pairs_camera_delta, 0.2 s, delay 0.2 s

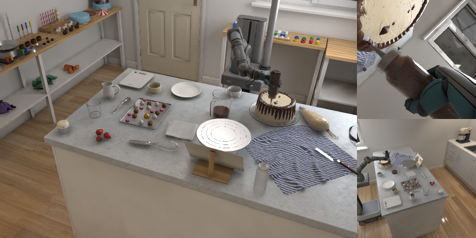R 529 -179 1881, 28 58 -76, 96 -15 24, 23, tips 13 22 103, 17 61 103, 4 54 103. Base. Camera 1162, 1 -82 -57

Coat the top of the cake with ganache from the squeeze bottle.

position x=-2 y=-3 z=+4 rotation rx=+0.1 ry=-0.1 rz=+0.0 grip=-15 thumb thumb_x=+3 thumb_y=+26 thumb_z=-9 index index_x=+0 index_y=-13 index_z=-1 middle middle_x=+0 middle_y=-6 middle_z=-1 | base forward=+0 left=+0 turn_left=+0.0
